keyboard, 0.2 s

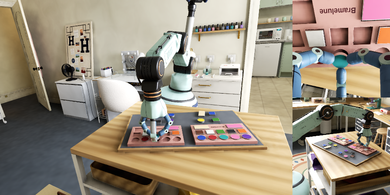R 5 349 566, 0 100 0, 79 0 -61, 24, tips 0 -21 132, 16 9 132, -17 10 132. Base. Camera 384, -3 33 94, 100 9 0

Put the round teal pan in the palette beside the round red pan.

> x15
